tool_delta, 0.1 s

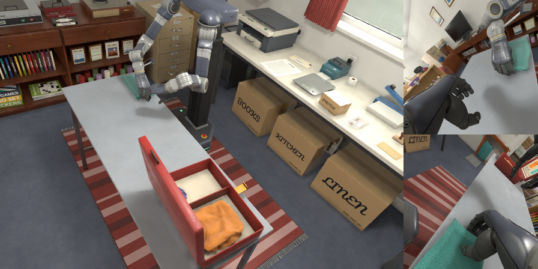R -212 1102 1497, -7 99 10, 55 13 -82, 37, tips 15 21 125, 21 72 125, 4 73 125, -13 72 122, -28 75 109. L -127 983 1292, -21 98 5, 95 21 -24, 45, tips 15 -17 124, 21 -77 125, 4 -77 125, -13 -77 122, -27 -79 109. Base. Camera 1120, 9 68 73, 99 -13 0

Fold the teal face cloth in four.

R500497503502500500486t500512498i500494499m500496499r500495500l500495500 L500500500t500500500i500499500m500500500r500500500l500500500 B500500500
